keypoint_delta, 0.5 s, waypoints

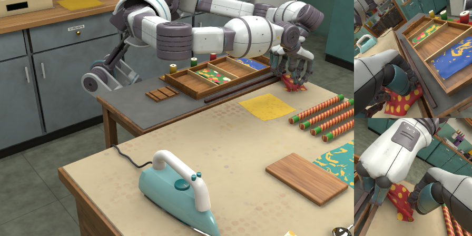R 488 768 1598, 1 100 2, 89 -2 45, 0, tips 17 50 152, 31 60 154, 5 64 155. L 430 774 1687, -1 100 0, 84 1 54, 0, tips 22 -51 152, 30 -68 154, 6 -63 152. Base. Camera 808, 0 51 86, 100 0 0

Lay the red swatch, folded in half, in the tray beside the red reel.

R499496499458499478539500516t502473501i501532502m500525500 L500500500500500500500500500t502482493i499513494m500503499 B500500500
